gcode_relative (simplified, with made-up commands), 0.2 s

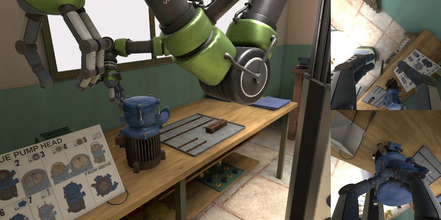R 662 -104 312, -13 -16 -98, 10 -98 14, 0, tips 0 -8 129, 12 -2 127, -12 12 132. L 475 510 537, 0 -1 -100, 100 -6 0, 50, tips 0 34 145, 12 -33 147, -12 -33 146. Base. Camera 264 814 592, 20 -93 -31, -98 -19 -4

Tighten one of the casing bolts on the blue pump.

T1 G91 G1 X-0.6 Y0.2 Z0.0 A-0.3 B0.4 C-4.3 S0.0
T2 G91 G1 X0.0 Y0.0 Z0.0 A0.0 B0.0 C0.0 S49.9
